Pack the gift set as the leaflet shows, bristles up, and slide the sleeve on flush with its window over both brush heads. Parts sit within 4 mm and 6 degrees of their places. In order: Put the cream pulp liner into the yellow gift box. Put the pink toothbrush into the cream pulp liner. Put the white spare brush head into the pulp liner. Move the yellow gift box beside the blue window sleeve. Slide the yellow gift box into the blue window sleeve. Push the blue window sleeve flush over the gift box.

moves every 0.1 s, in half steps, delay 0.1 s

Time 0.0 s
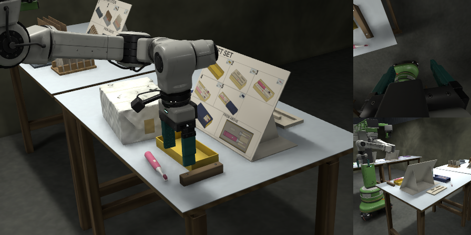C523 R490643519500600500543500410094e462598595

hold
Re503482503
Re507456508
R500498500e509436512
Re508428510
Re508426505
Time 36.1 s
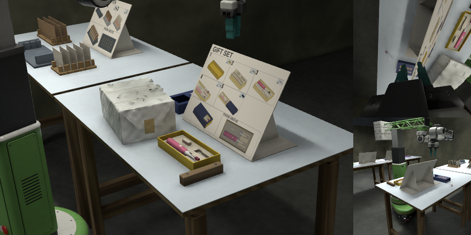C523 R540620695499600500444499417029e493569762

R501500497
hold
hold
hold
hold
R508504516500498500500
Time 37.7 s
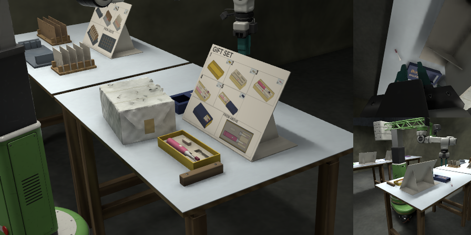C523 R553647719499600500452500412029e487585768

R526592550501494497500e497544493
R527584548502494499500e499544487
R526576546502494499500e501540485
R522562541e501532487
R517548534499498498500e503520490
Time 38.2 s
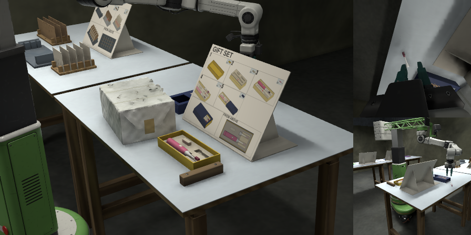C523 R560673733499600500457500410029e486598765

R513534523499498498500e503514492
R508522516
hold
hold
hold
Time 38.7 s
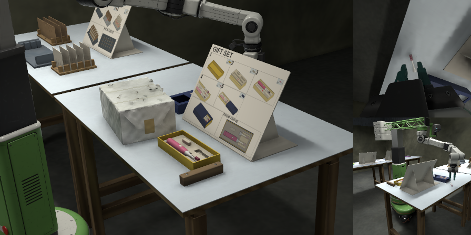C523 R562679738500600500458500409029e487600764

R500500500
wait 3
R500512500500496500491
R501528502500494500500
R501544502500492500500
R501550502500492500500
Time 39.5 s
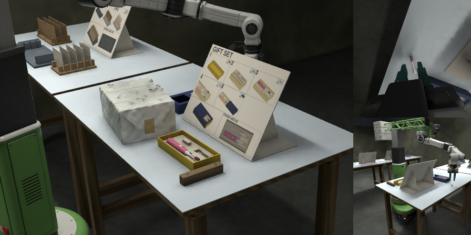C523 R563682738500600500460500408029e487602763

R503548501500494500500
R501540502
R500528500502498499500
R499520498
hold
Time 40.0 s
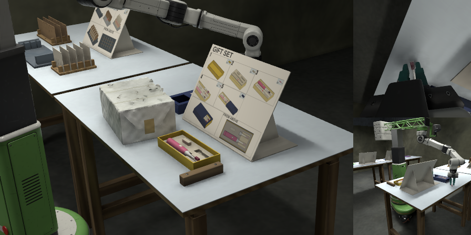C523 R563694739500600500464500407020e488608758

R500502500
hold
hold
hold
hold
hold
R500500500500500500480
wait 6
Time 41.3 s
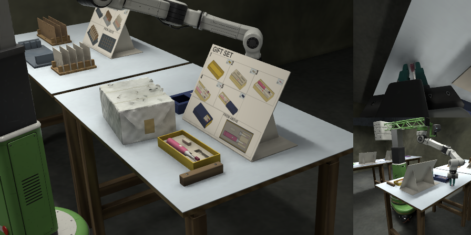C523 R563695739500600500465500407020e488609758

hold
hold
hold
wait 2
R500480500
R500456500
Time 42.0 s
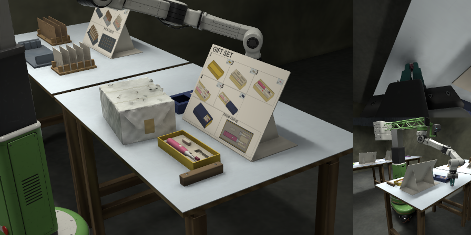C523 R563695739500600500465500407010e488609758

R499430498e499458524
R499410492e501448525
R499398481500502500500e502444523
R499394470498504501500e505444518
R497396458499506503500
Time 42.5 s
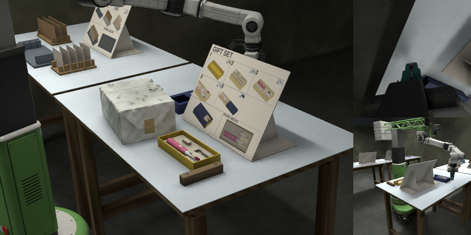C523 R563676737500600500464501407007e487598764

R497400448501508502500
R498408434500510500500
R497416426500510500500
R495422420498512501500e527454477
R497426415498512501500e531456469
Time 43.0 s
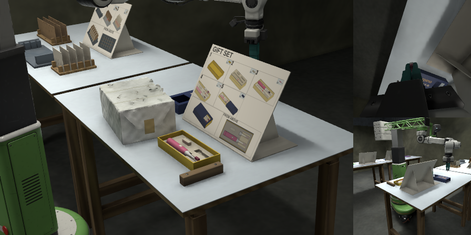C523 R562651722500600500457501410007e491586763

R496430412500512500500
R493434410500512500500
R490438407500512500500
R487440406500512500500
R480442405501514502500
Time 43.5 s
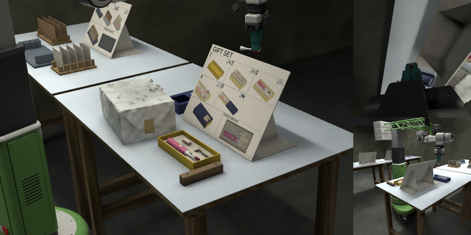C523 R561633699500600500448500415007e499576754

R475446407501514502500e527466449
R466452406498514501500e521466455
R457462410500514500500
R449484417500512500500
R446504422500512500500
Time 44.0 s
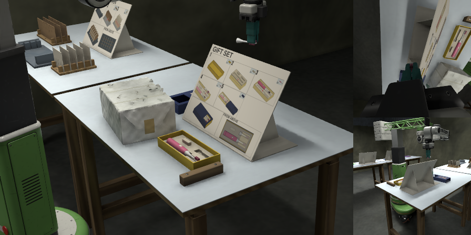C523 R553620674500600500437500422007e506569741

R443530425498512501500e513516467
R445548423498514501500
R446562426500514500500
R450566427500512500500
R451572429500512500500e513536450
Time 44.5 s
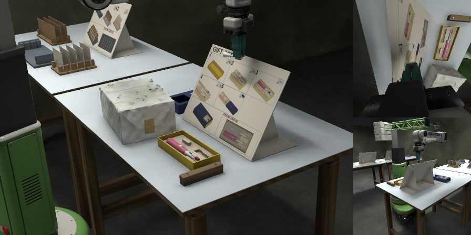C523 R539628654500600500429500430007e510574731

R454574430498512501500
R454576432498512501500
R455578434500512500500
R455576434500510500500
R455578434500510500500e500540438
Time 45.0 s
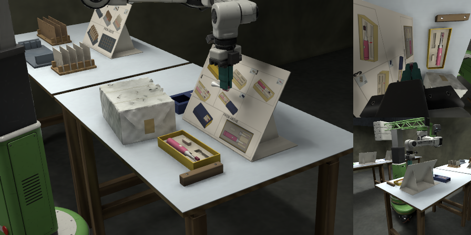C523 R527648636500600500421500438007e512585717

R458580435500510500500e497538437
R458578435499510498500e493542436
R459574439497508499500e490544440
R464570445498508501500e487540445
R471560453500506500500e488532451
